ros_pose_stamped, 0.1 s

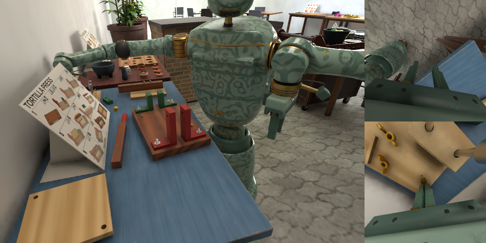R 526 -633 31, 3 0 -100, -16 99 0, 3. L 443 304 143, 0 0 -100, 99 -11 0, 36. Base. Camera 1004 378 483, -70 -50 -51, -57 82 -3
right_pose: {position: {x: 0.5256, y: -0.6330, z: 0.0312}, orientation: {x: -0.083, y: 0.996, z: 0.000, w: 0.016}}
right_gripper: {position: 0.0033}
left_pose: {position: {x: 0.4426, y: 0.3037, z: 0.1430}, orientation: {x: -0.743, y: -0.669, z: 0.000, w: 0.001}}
left_gripper: {position: 0.0359}
base: {forward: 0.0000, left: 0.0000, turn_left: 0.000}

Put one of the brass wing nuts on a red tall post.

right_pose: {position: {x: 0.5254, y: -0.6330, z: 0.0314}, orientation: {x: -0.083, y: 0.996, z: 0.000, w: 0.016}}
right_gripper: {position: 0.0000}
left_pose: {position: {x: 0.4426, y: 0.3039, z: 0.1429}, orientation: {x: -0.743, y: -0.669, z: 0.000, w: 0.001}}
